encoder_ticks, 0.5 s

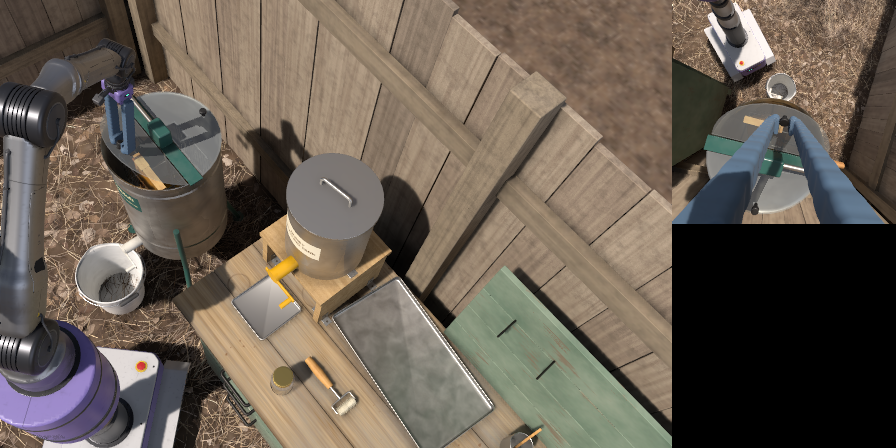R joints 7 38 90 10 55 23, 770 -33 1052, -2 14 -99, 58 81 10, 23. Torso joints 245. Camera -337 -641 2837, 45 -6 -89, 9 -99 11
2126,2475,3073,2157,2670,2306,23,245

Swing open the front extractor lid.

2189,2528,2894,2195,2816,2300,21,245
